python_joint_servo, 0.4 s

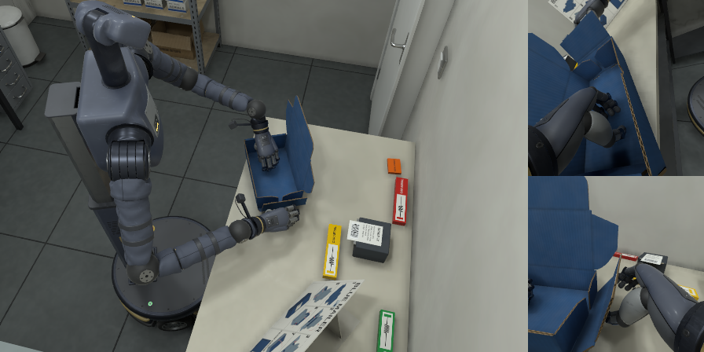R joints -8 32 -15 105 42 -19 26, 504 -182 75, 36 60 -72, 93 -14 35, 56, tips 14 12 124, 21 83 125, 4 82 126, -13 83 122, -27 82 111. L joints 26 29 -46 90 63 -61 -44, 469 76 17, 0 -1 -100, -22 97 -1, 29, tips 16 -27 123, 21 -70 125, 5 -71 125, -13 -72 121, -28 -74 109. Torso joints 824. Base. Camera 303 -999 1437, 9 58 -81, 99 -15 1
right.servo_j([-0.140, 0.562, -0.268, 1.828, 0.725, -0.331, 0.457])
right.gripper.move(0.056)
right.move_thumb(0.014, 0.012, 0.124)
right.move_index(0.021, 0.083, 0.125)
right.move_middle(0.004, 0.082, 0.126)
right.move_ring(-0.013, 0.083, 0.122)
right.move_little(-0.027, 0.082, 0.111)
left.servo_j([0.460, 0.499, -0.804, 1.573, 1.107, -1.068, -0.774])
left.gripper.move(0.029)
left.move_thumb(0.016, -0.027, 0.123)
left.move_index(0.021, -0.070, 0.125)
left.move_middle(0.005, -0.071, 0.125)
left.move_ring(-0.013, -0.072, 0.121)
left.move_little(-0.028, -0.074, 0.109)
torso.move(0.824)
base.move(0.000, 0.000, 0.000)

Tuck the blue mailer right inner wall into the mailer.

right.servo_j([0.067, 0.823, -0.639, 1.760, 0.900, -0.030, 0.325])
right.move_thumb(0.015, 0.011, 0.125)
right.move_index(0.022, 0.082, 0.125)
right.move_little(-0.028, 0.085, 0.109)
left.servo_j([0.455, 0.489, -0.814, 1.543, 1.101, -1.058, -0.790])
left.gripper.move(0.037)
left.move_thumb(0.015, -0.024, 0.125)
left.move_index(0.022, -0.079, 0.126)
left.move_middle(0.004, -0.071, 0.126)
left.move_ring(-0.013, -0.071, 0.121)
torso.move(0.823)
